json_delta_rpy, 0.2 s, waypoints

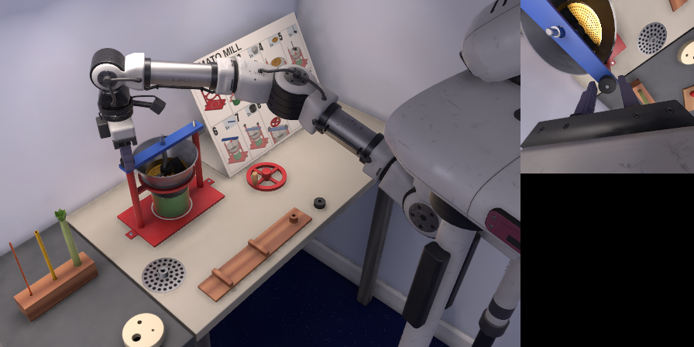R 758 403 1044, 0 0 -100, -97 23 0, 39. Base. Camera -165 674 1802, 62 -42 -66, -56 -83 0

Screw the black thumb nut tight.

{"arm": {"position": {"x": 0.1, "y": -0.1, "z": 0.1}, "rotation": {"roll": -0.3, "pitch": 0.4, "yaw": 27.8}}, "base": {"forward": 0.1, "left": 0.0, "turn_left": 0.0}}
